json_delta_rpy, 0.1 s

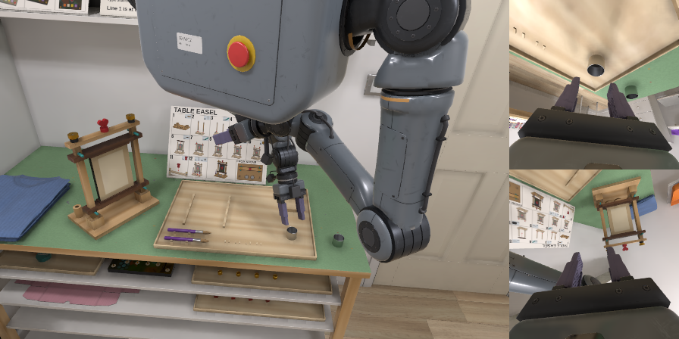R 188 189 1181, 5 86 -51, -100 7 1, 46. L 326 13 885, -21 -38 -90, 87 -49 1, 52. Base. Camera -476 -330 1593, 72 45 -52, 56 -83 5

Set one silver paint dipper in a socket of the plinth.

{"left": {"position": {"x": -0.1, "y": 0.0, "z": -6.1}}}
